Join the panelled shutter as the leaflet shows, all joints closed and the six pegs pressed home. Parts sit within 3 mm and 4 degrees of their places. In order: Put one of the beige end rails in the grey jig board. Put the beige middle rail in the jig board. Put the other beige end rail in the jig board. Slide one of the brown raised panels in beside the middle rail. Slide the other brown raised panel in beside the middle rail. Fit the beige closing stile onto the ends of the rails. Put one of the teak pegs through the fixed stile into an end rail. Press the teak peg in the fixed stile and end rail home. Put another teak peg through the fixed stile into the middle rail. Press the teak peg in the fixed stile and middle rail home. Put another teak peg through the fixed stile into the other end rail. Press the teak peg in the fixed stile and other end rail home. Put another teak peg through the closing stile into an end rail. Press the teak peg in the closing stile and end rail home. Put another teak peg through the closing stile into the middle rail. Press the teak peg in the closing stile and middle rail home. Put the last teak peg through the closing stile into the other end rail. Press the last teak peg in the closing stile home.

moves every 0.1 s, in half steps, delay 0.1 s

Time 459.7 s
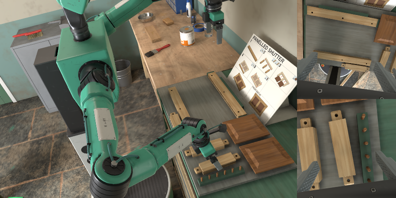C539 R526720413533594509526500403110e447637345 L548643517500600500520500402110e490601589

R496498504
hold
hold
hold
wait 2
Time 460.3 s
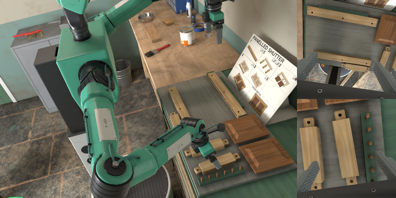C539 R525721414533594510526500404110e447638345 L548643517500600500520500402110e490601589

R496496502
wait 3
R498496502500498500460 L480524502500514500460
R498496502500498500460 L464550502500530500460
R498498502500500500460 L452568505500540500461
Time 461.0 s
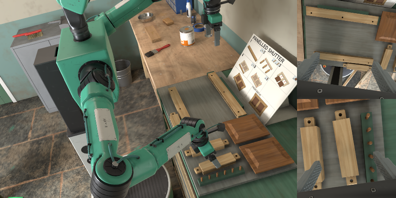C539 R525721414533594510527501404091e447637345 L545647517499600500513500401091e490602590

R496498502500500500478 L446576505500544500500
L442582503500546500500
L444582503500546500500
L444580503500546500500
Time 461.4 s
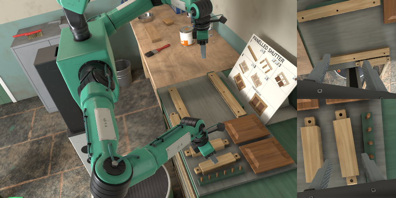C539 R525721414533594510527501404058e447637345 L534664518500600501479501402063e490611598

L444580503500546500500e500540520
L444580503498546500500e498538520
R500502502 L442582503498546500500
R506518504 L444582503500546500500
